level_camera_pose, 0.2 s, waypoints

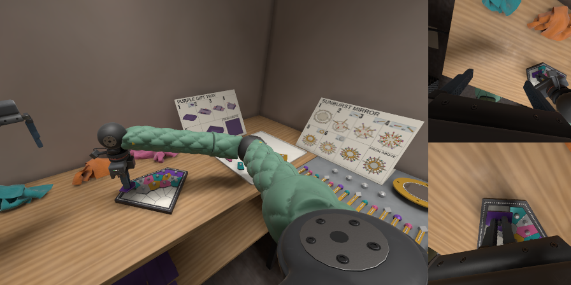R -333 490 541, 0 100 0, -19 0 98, 11. L -529 257 404, 0 100 0, 67 0 74, 110. Base. Camera 551, 0 49 87, 100 -1 0
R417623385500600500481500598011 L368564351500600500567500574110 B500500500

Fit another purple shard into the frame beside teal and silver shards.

R416624385500600500480500598000
